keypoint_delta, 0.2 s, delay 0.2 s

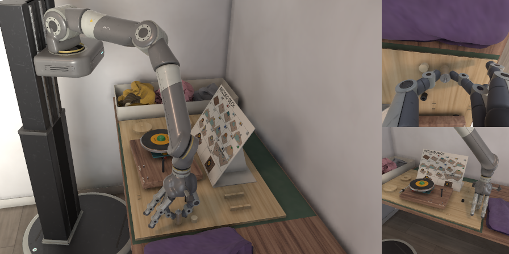R -14 897 946, -4 100 -2, -96 -4 -29, 18, tips 0 -23 175, 30 100 174, 0 19 178, -30 106 172. Base. Camera 959, 2 50 87, 100 -3 0

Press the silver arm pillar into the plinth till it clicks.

R502466539485499497516500501t500511496i500497502m500483493r500497501 B500500500
